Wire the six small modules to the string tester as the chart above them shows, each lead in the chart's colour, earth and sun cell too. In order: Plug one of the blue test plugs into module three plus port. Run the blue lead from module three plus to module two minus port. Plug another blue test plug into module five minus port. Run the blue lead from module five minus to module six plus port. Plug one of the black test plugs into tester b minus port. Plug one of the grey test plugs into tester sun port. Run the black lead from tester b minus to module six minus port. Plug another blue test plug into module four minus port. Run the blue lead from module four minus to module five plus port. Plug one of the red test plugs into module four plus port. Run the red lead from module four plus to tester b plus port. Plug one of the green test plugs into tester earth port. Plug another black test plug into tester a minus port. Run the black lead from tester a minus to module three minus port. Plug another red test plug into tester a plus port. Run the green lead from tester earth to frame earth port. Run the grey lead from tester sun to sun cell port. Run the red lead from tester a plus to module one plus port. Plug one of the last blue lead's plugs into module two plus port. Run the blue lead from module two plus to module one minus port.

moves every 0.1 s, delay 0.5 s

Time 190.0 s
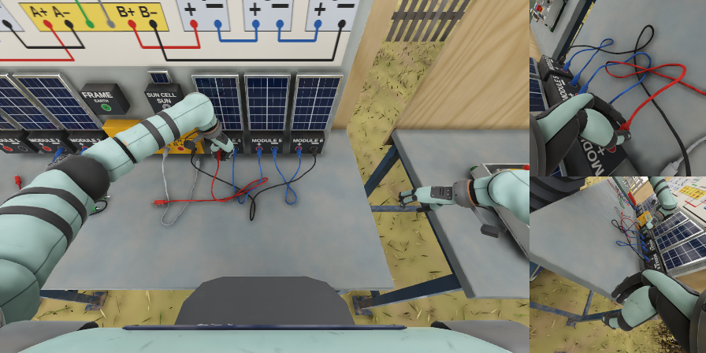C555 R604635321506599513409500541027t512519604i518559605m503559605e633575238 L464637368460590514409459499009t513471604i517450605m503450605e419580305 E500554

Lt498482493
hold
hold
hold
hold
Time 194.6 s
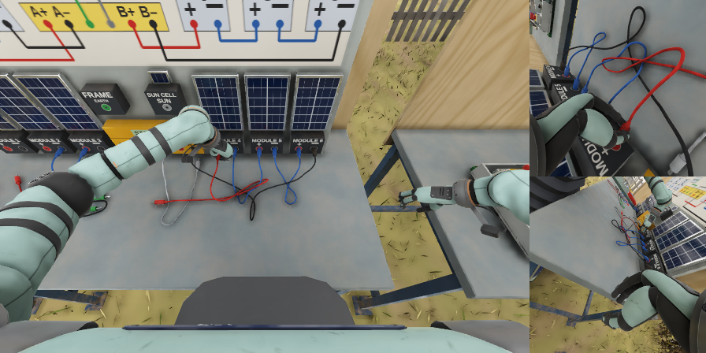C555 R604635321506599513409500541027t512519604i518559605m503559605e633575238 L464637368461584538408460495007t512471604i517451605m503451605e411584299 E500554

L498499500
L499499501
L499498503
L499498504
hold
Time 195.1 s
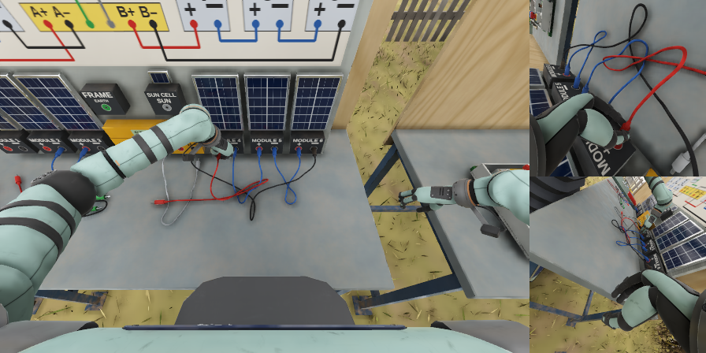C555 R603635321506599513409500541027t512519604i518559605m503559605e633575238 L464637369461584538408460495007t512471604i517451605m503451605e412584300 E500554

hold
hold
hold
L498499501t501491497i500506498m500502499
L498499502t501500500i500501500m500501500
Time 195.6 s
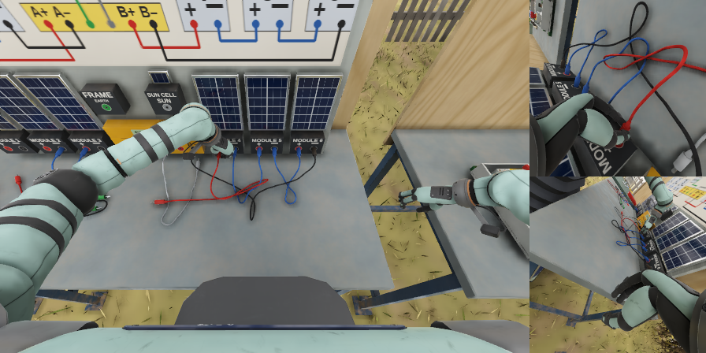C555 R603635321506599513409500541027t512519604i518559605m503559605e633575239 L464637371461584538408460495007t513471604i517451605m503451605e412584301 E500554

L499498502t500501500i500499500m500499500
L499498502499499500500t499501500i500498500m500498500
L498499500493498500500t499502500i500498500m500497500
L498500497486497500500t499502500i500497500m500497500
L499500496483496500500t500503500i500497500m500496500
L499499496484496500500
